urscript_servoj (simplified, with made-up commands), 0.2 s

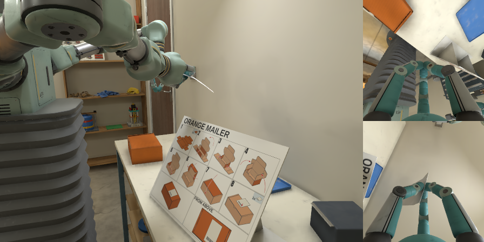R joints 114 53 -120 127 -6 -23 136, 537 -73 411, 62 76 -18, 37 -7 93, 0, tips 0 -7 147, 5 4 146, -6 4 146. L joints 112 42 -100 98 -92 101 15, 479 171 346, -8 -24 -97, 99 -16 -4, 0, tips 0 7 146, 6 -4 147, -7 -4 147. Torso joints 445. Base. Camera 332 -871 451, 22 95 -23, 97 -24 -2
right: servoj([1.9944, 0.9280, -2.0991, 2.2250, -0.0976, -0.3931, 2.3716])
right: rq_move(255)
right: set_thumb([0.000, -0.007, 0.147])
right: set_index([0.005, 0.004, 0.146])
right: set_middle([-0.006, 0.004, 0.146])
left: servoj([1.9603, 0.7343, -1.7470, 1.7182, -1.6121, 1.7572, 0.2624])
left: rq_move(255)
left: set_thumb([0.000, 0.007, 0.146])
left: set_index([0.006, -0.004, 0.147])
left: set_middle([-0.007, -0.004, 0.147])
set_torso([0.445])
set_base([0.000, 0.000, 0.0000])

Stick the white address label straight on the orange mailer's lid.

right: servoj([1.9937, 0.9298, -2.0987, 2.2246, -0.0991, -0.3909, 2.3712])
right: rq_move(248)
right: set_thumb([0.000, 0.007, 0.138])
right: set_index([-0.011, -0.007, 0.134])
right: set_middle([0.009, -0.005, 0.136])
left: servoj([1.9603, 0.7327, -1.7468, 1.7180, -1.6122, 1.7573, 0.2637])
left: set_thumb([0.000, 0.004, 0.145])
left: set_index([0.001, -0.001, 0.144])
left: set_middle([-0.002, -0.002, 0.144])
set_base([-0.015, 0.055, 0.0086])
